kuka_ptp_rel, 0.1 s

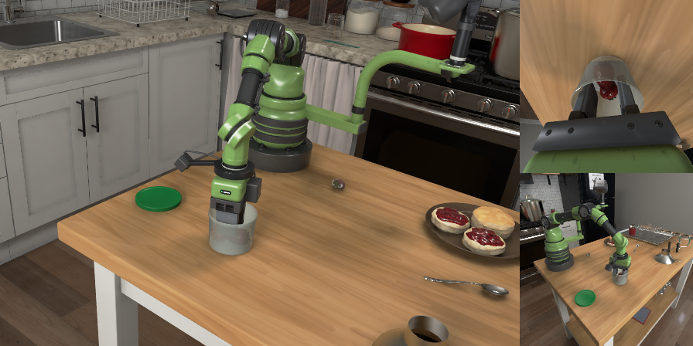R joints -22 70 64 -14 54 75, 383 154 44, 0 0 -100, -92 -39 0, 33. Camera 1044 639 547, -75 -49 -44, -58 81 9

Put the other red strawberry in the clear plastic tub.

; hold
